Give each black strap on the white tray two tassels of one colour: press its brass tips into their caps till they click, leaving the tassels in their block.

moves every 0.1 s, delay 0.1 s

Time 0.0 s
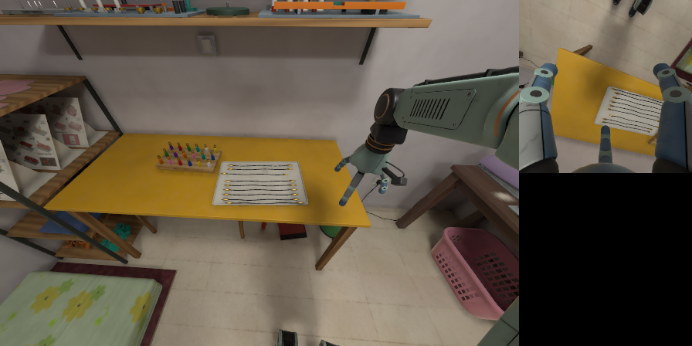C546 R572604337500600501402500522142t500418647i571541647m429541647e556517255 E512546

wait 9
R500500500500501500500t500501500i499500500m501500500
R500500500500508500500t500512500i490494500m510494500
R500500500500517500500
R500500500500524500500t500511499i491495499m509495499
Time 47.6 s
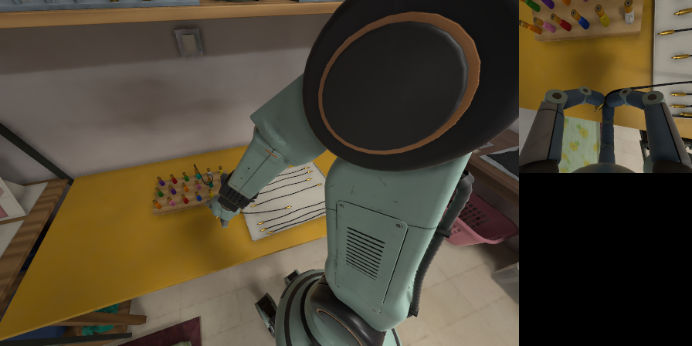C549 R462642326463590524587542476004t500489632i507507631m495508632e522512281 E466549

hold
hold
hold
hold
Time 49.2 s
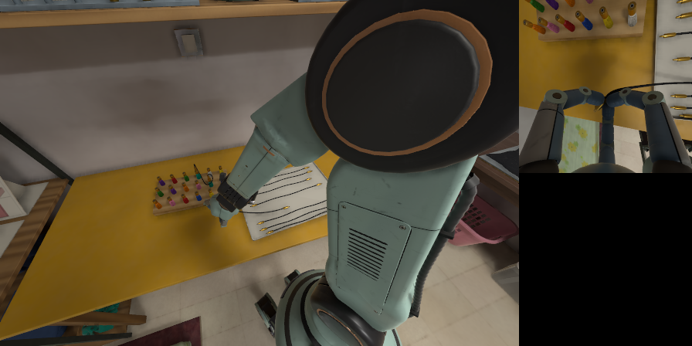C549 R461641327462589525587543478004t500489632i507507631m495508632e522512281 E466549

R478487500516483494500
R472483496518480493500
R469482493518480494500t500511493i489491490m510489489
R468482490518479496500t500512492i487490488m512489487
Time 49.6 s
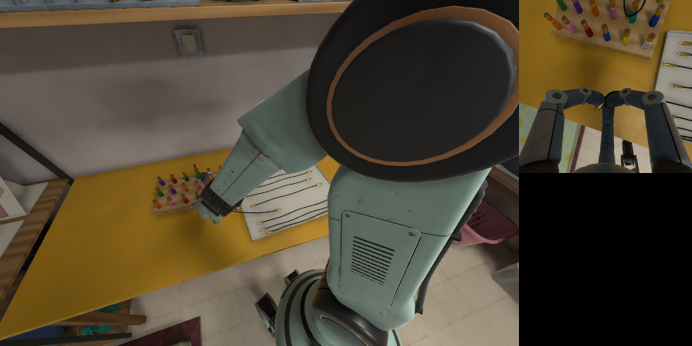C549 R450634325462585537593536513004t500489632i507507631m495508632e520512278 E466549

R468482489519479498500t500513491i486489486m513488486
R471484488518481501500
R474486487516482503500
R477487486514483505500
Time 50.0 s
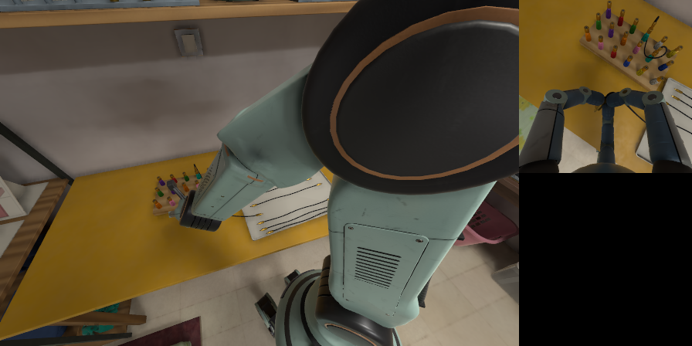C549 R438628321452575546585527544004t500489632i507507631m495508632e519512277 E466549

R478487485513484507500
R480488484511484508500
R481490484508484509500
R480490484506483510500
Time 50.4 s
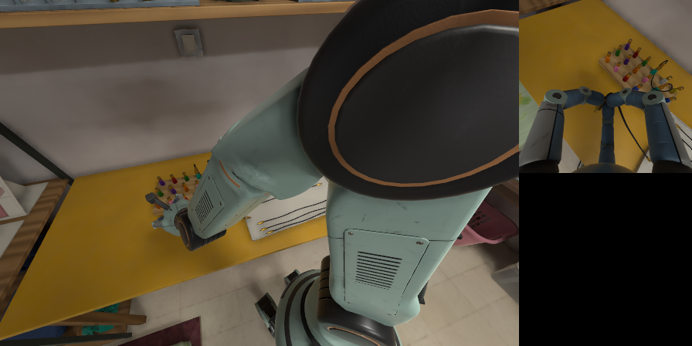C549 R427621314432559543566525571004t500489632i507507631m495508632e517512276 E466549

R480491483505483510500
R481491481503483510500
R483492483502483509500
R490493495502486508500
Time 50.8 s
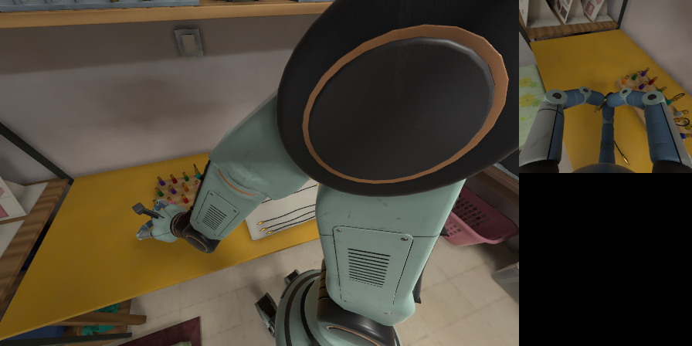C549 R419617306417548529546528584004t500489632i507507631m495508632e515513277 E466549

R499495510502490508500
R510500527504493507500t500512493i487490489m511489488
R518505539506495506500t500510494i489491490m510490490
R524508547510497505500i490492492m509490491
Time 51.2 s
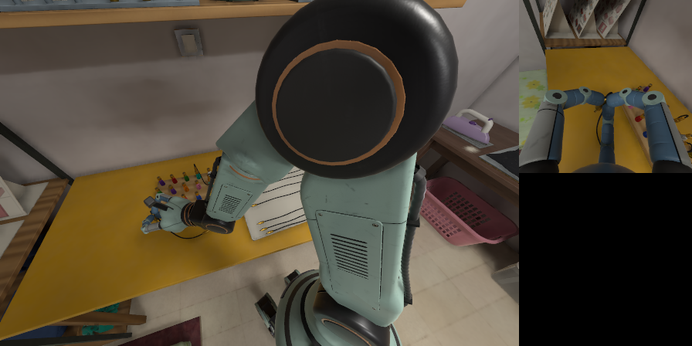C549 R421616315409536519530526592004t500489632i507507632m495508632e512516285 E466549

R530510551514499505500
R535511550515500505500i489491491m509490490
R539512547514501505500t500512493i488490489m511489488
R542514543512503505500t500513492i486489487m513488487
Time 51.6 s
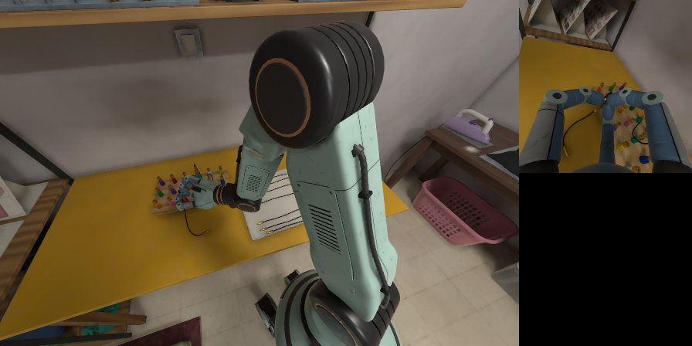C549 R436621337406525525527508596004t500489632i507507632m495508632e511522300 E466549

R543516541511503504500t500513491i485489486m513488485
R533518543510503504500
R522520547510502505500
R515523543508502505500t500512492i487490488m512488487
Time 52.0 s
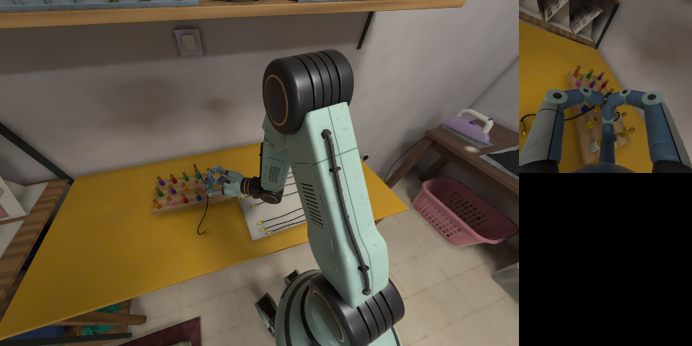C549 R451628357406514531531495595004t500489632i507507632m495508632e515534319 E466549

R511523533505502503500t500510494i490492491m509490490
R507522520
R504520511
R501512505
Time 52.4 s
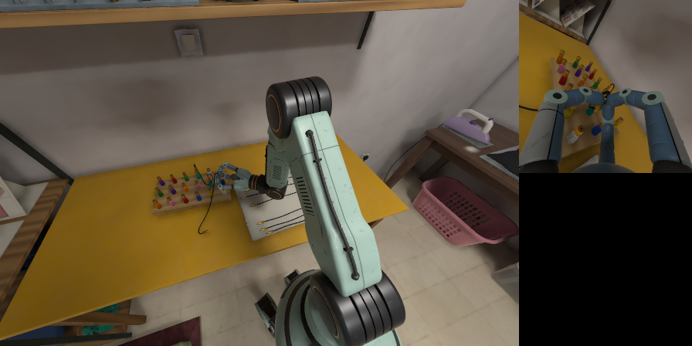C549 R455637366406510533532491594004t500489632i507507632m495508632e516544329 E466549

hold
hold
R500500499
hold
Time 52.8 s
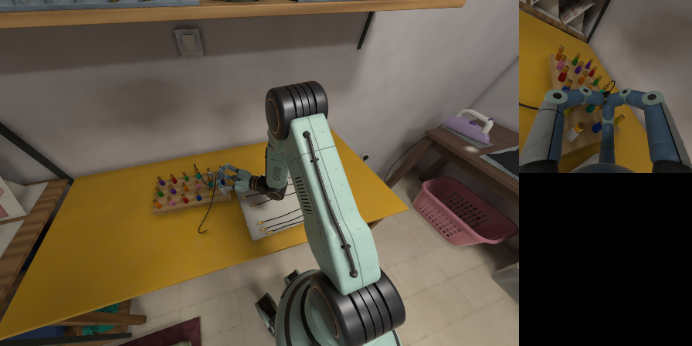C549 R455638367406510533532491594004t500489632i507507632m495508632e515547331 E466549

hold
hold
hold
hold
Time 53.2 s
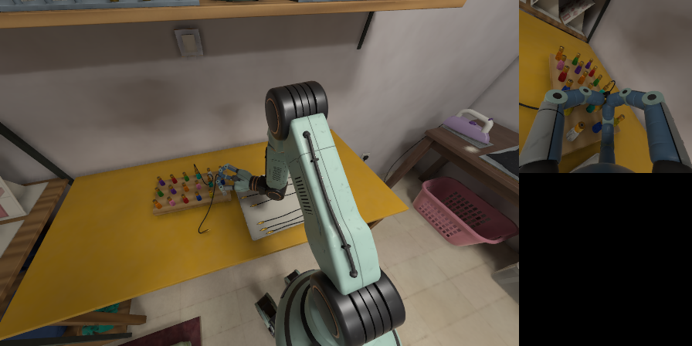C549 R455639367406510533532491594004t500489632i507507632m495508632e515547331 E466549

hold
hold
R501507501500500503500
R502514501500500506500
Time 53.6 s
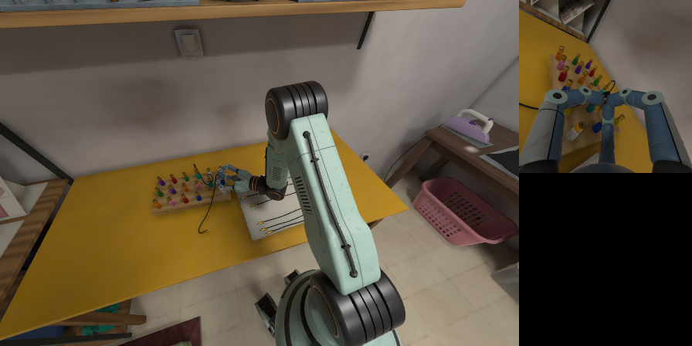C549 R455639367406510533532492594004t500489632i507507632m495508632e515547331 E466549

R501518501
R500519500
R500515499
R500511500
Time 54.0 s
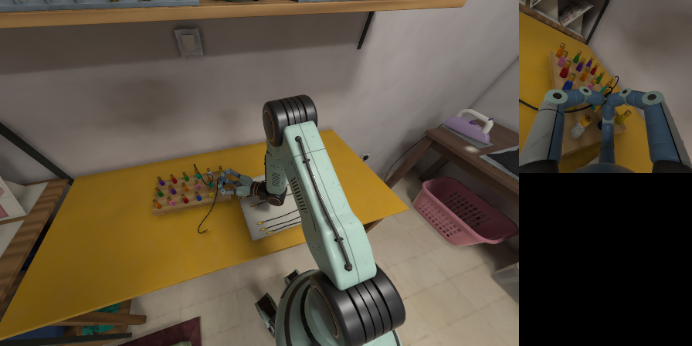C549 R456647367406505533533493594004t500489632i507507632m495508632e514557338 E466549

R500506500
hold
hold
hold
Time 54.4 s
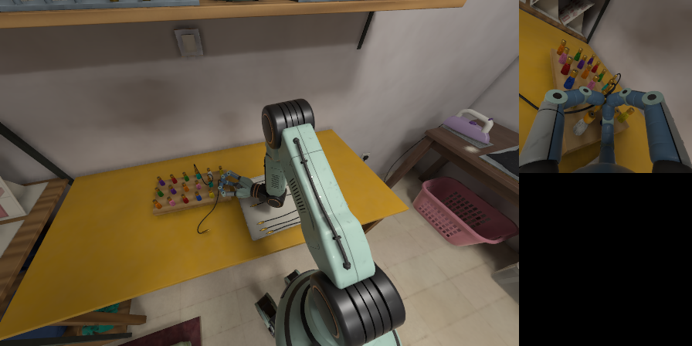C549 R456649367406505533533493594004t500489632i507507632m495508632e514559338 E466549

hold
hold
R500503500
R500506500
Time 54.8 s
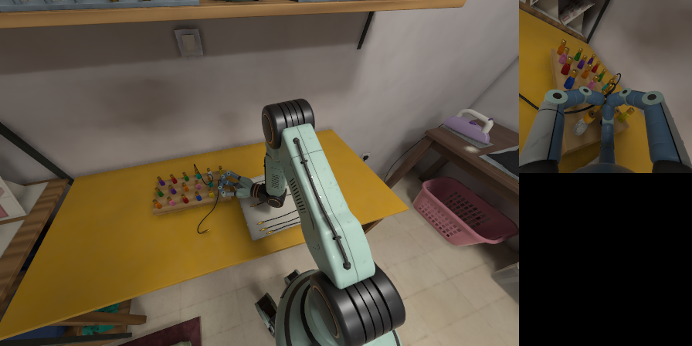C549 R456649367406505533533493594004t500489632i507507632m495508632e514559339 E466549

R499506501
R499504501
R499504501499500500500
R500504500498500500500
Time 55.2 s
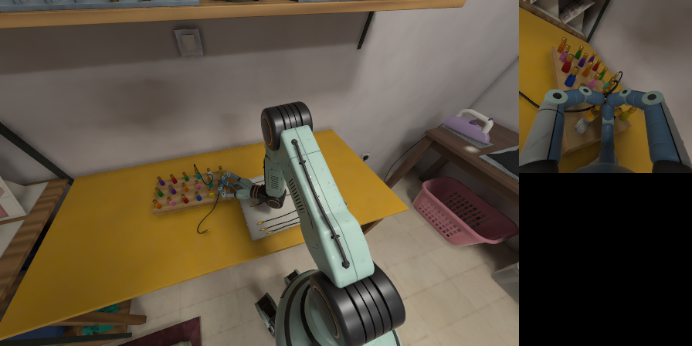C549 R455651368406505533533494594004t500489632i507507632m495508632e513561339 E466549

R500504500i489491490
Rt500512493i487490489m511489488
Rt500513491i486489486m513488486
Ri485489486m513487485
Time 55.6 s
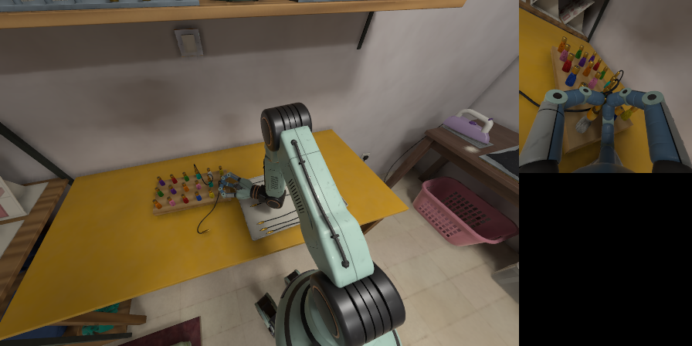C549 R455652368406506533533495594004t500490632i507507632m495508632e513562340 E466549

Rt500514490i484488484m514487484
R501503499499500500500t500515490i483488484m515486483
R501506499498501500500
R500507500498501500500t500515489i483488483
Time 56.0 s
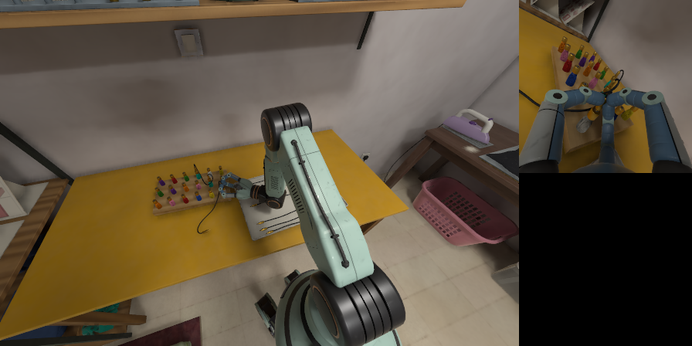C549 R455652368406506533533496594003t500490632i507506632m496508632e513562340 E466549

R500507500498500500500
R500507500
hold
hold
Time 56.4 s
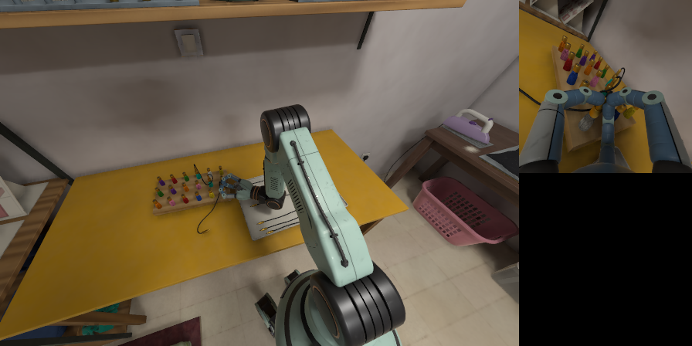C549 R455654368406506533533497594003t500490632i508506632m496508632e513563340 E466549

R500500500t500515490i483488484m515488483
R500498500t500508493i489492489m508492489
R500498500t500497499i502499497m496499497
Rt500490500i510504500m488504500
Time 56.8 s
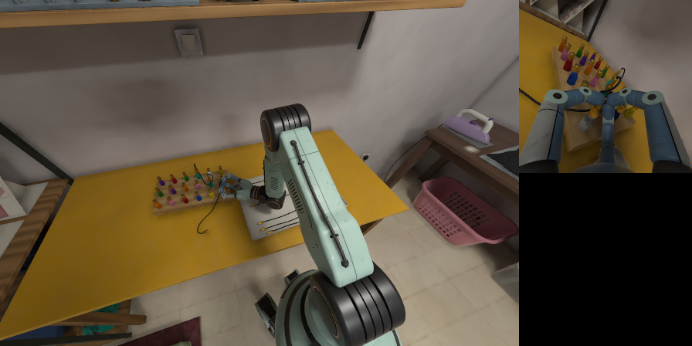C549 R455653368406506533533498594004t500489632i507506632m495508632e513563340 E466549

R500499500t500489502i512504502m486504501
Rt500491502i511505503m487503503
Rt500497500i505502501m494501501
Ri501501501m499500501
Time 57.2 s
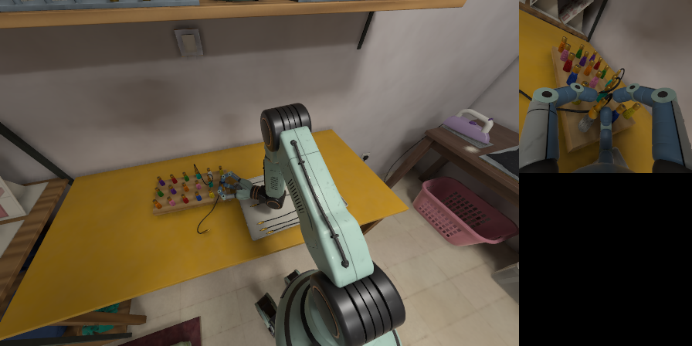C549 R455653368406506533533498594027t500478633i518510632m482511632e513562340 E466549

Rt500501500i499500500
R501497500m501499500
R504486498
R507472497
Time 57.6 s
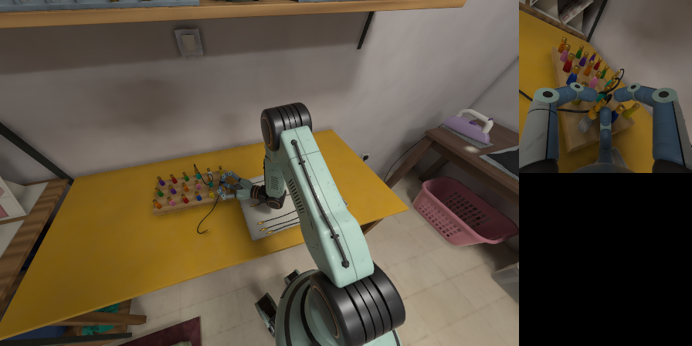C549 R456650367406506533533498594027t500479633i518511633m482511633e514560339 E466549

R509457497501500499500
R507450492502500496500
R498452477507500485500
R487462462512499474500
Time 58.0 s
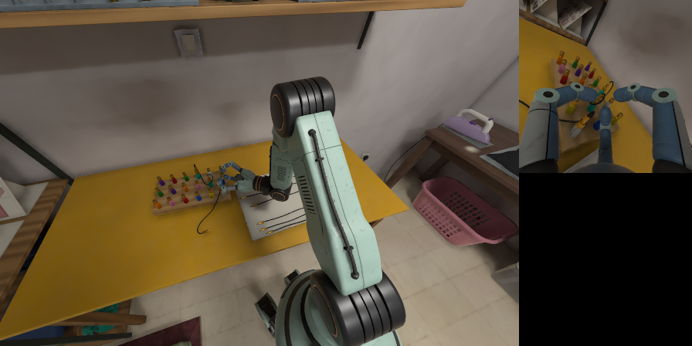C549 R459633364407511534533493594026t500479633i518511633m482510633e518544330 E466549

R476477456514496469500
R472492457513494467500
R476503457511492466500
R482511457508491465500
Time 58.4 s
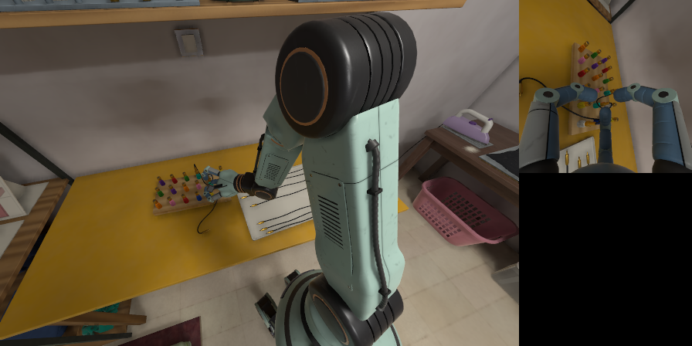C549 R447627343421550534513459590026t500479633i518511633m482510633e519516292 E466549

R487521464504491464500
R488530473501491464500
R488537481497492464500
R489543485494493463500
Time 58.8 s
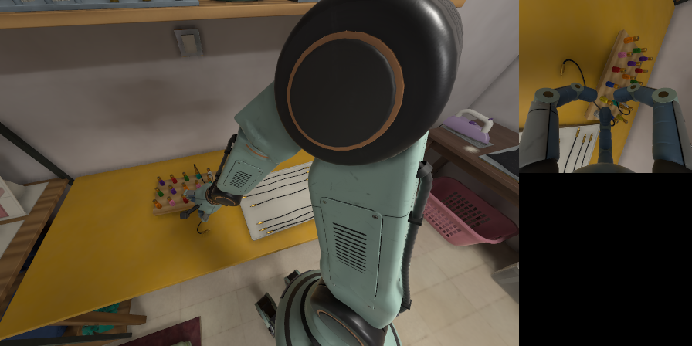C549 R443637331448581528482457589026t500479633i518511633m482510633e517514285 E466549

R491548488492494463500
R493552488489495465500
R495550493488497471500
R497545497490499479500
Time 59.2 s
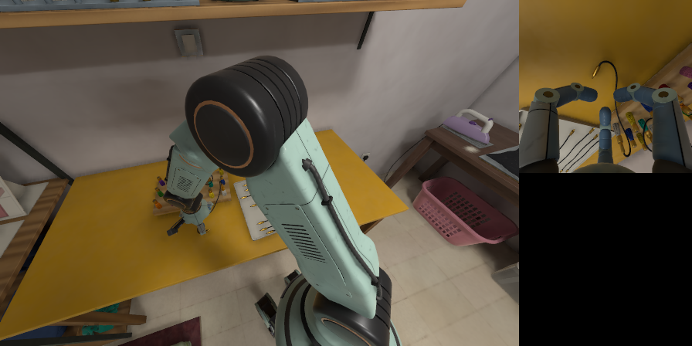C549 R440662325499599511457490590026t500479633i518511633m482510633e489532295 E466549

R500535499494500488500
R501525499
R501513500499500499500
hold
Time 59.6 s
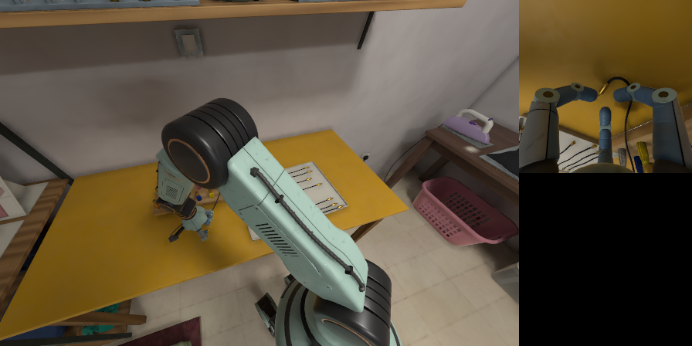C549 R440673325511599505457500590026t500479633i518511633m482510633e481541299 E466549

hold
R500500500t500501500i499499500m501499500
R499504498501502501500t500502499i498498499m503499499
R498509497501503501500t500507497i491495495m509495495
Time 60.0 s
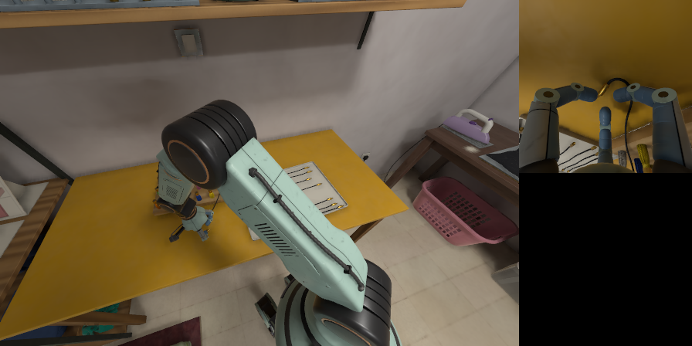C549 R440674324510599505458500591024t500479633i517510633m483510633e480542299 E466549

R498511498t500502499i497498498m503498498
R498510500t500507496i491495494m509495494
R500508500t500500501i499500501m501500501
R500505500t500505498i493496497m507496497
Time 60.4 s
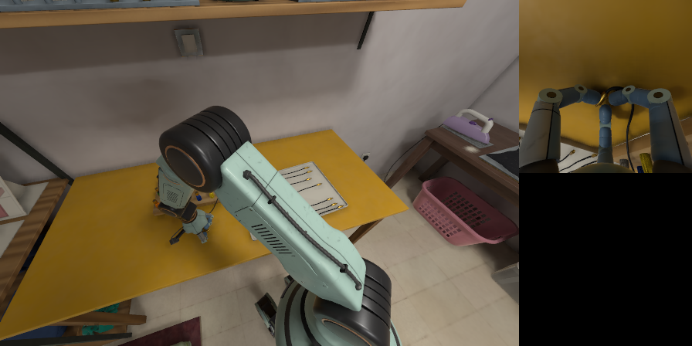C549 R439678324510599505459500591010t500485630i511506628m490506628e478544300 E466549

R500502500t500498502i503501503m497501503
Rt500501500i500499501m500499501
hold
Rt500501500i500500501m499499502
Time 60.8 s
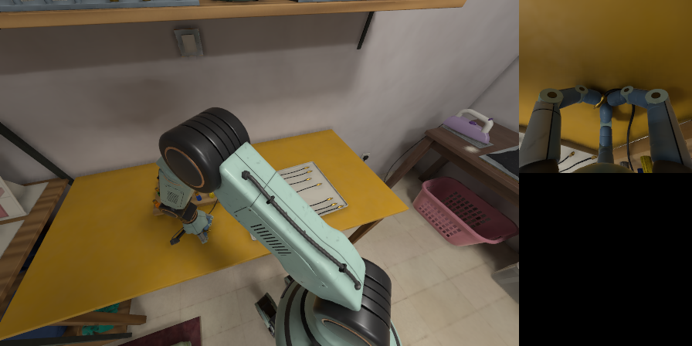C549 R439679324510599505459500591010t500485631i510506630m491506629e478545300 E466549

Rt500502500i499499500m501499501
R500501500t500504499i497498499m503497499
R500502500i496498498m504497498
Rt500505498i495497497m505496497
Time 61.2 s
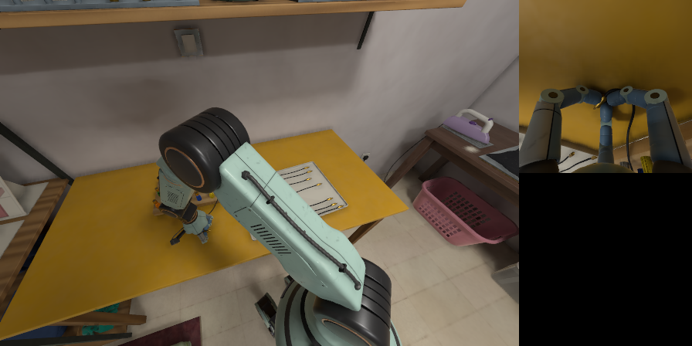C549 R439679324510599505459499591008t500486631i509506630m492507631e478545300 E466549

Rt500506498i495497497
R501502500t500506497i494496496m505495496
Rt500507497i493495496m505494496
Rt500507496i493495495m506493495
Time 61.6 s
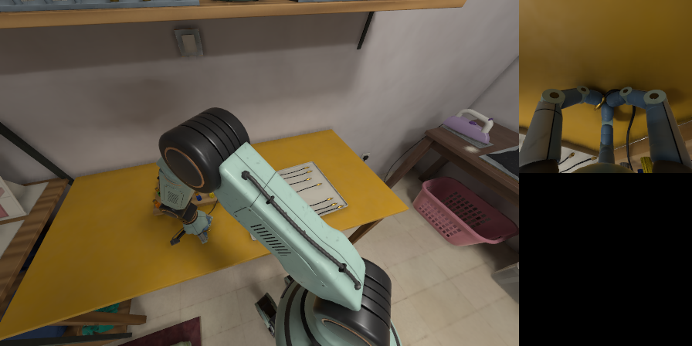C549 R439679324510599505459499591006t500487631i509506630m494507630e478545300 E466549

Ri492494494m506493494
R500503500t500508495i491494493m507492493
hold
R501502500t500509495i490493492m508492492
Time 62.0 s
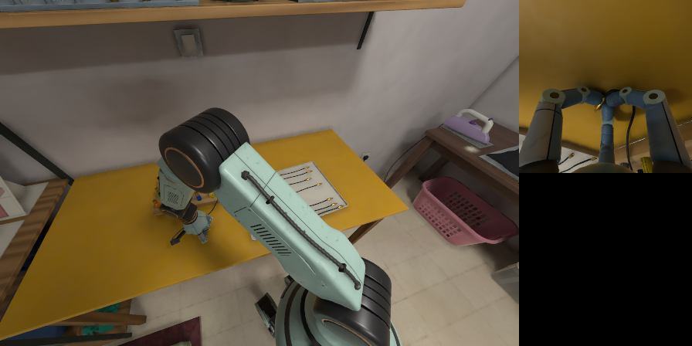C549 R439679324509599505459499591005t500487631i508506631m495507631e478545300 E466549

hold
Rt500510495i488493491m509491491
hold
Rt500511494i487492490m510490490
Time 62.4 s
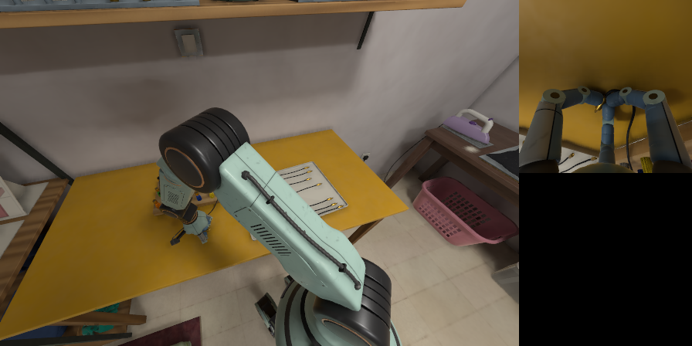C549 R439679324509599505459499591005t500488631i508506631m495508630e478545300 E466549

Ri486491488m510489489
R500498500500500500500t500512493m511489488
R500489500i485490487m511488488
R501478501
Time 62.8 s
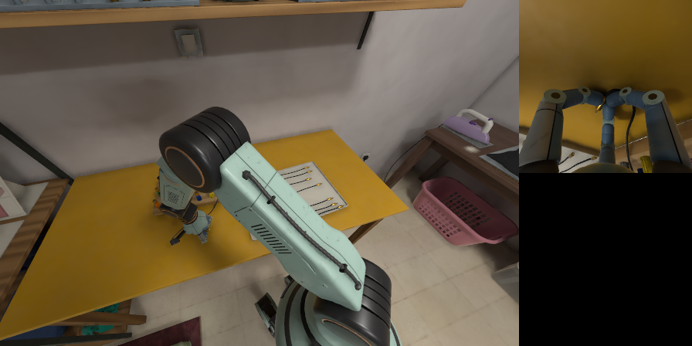C549 R439678324509599505459499591004t500489631i508506631m496508630e478545300 E466549

R501464501499501501500
R501453500498503504500
R501445500497503506500
R501442501495503507500
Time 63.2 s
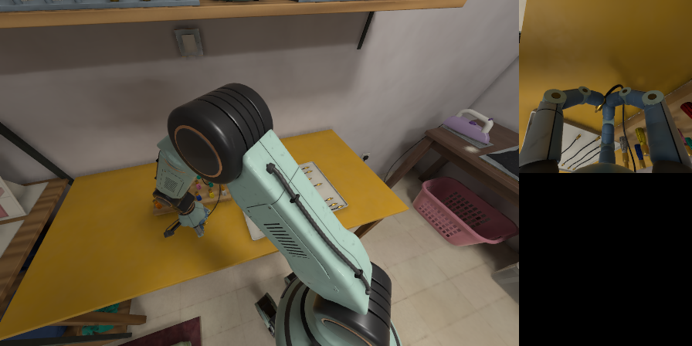C549 R440657324503600503462499592004t500489631i508506631m496508631e490531295 E466549

R500442501493504509500
R500441501491504510500
R501441504490504512500
R501442509489504514500
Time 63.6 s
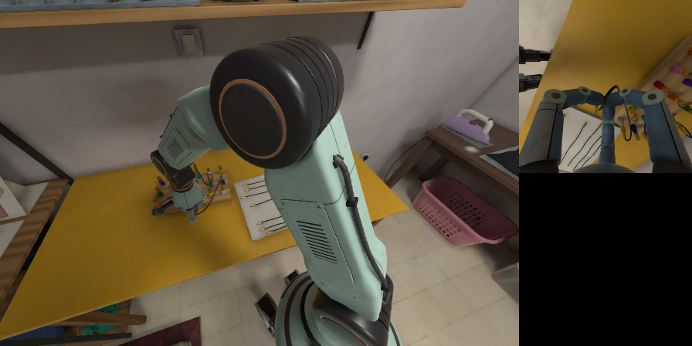C549 R439634324490599493466503594004t500489631i508506631m496508631e502522291 E466549

R500445518488504516500
R499449528488505518500
R498458538489505520500
R497465547489505522500
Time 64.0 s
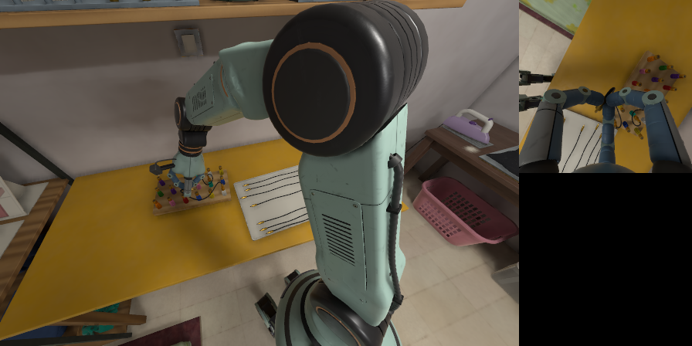C549 R439611333464591479471511595004t500489631i507506631m496508631e514516289 E466549

R497475554490504523500
R496484558491503524500
R496491560493502526500
R497498561495502527500
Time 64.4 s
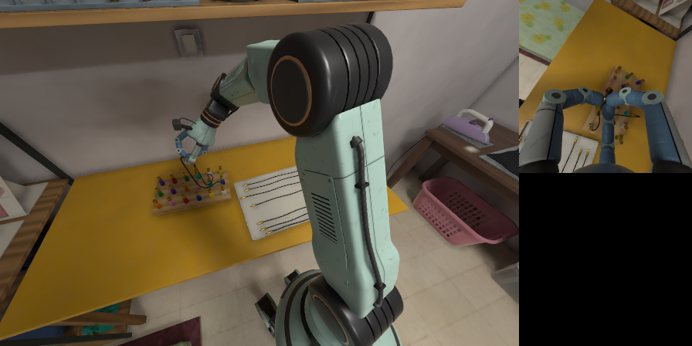C549 R436599359431566469471513595004t500489631i507506631m496508631e515525307 E466549

R497508560497503528500
R496518558498503527500
R496532553498503526500
R497544544498504524500
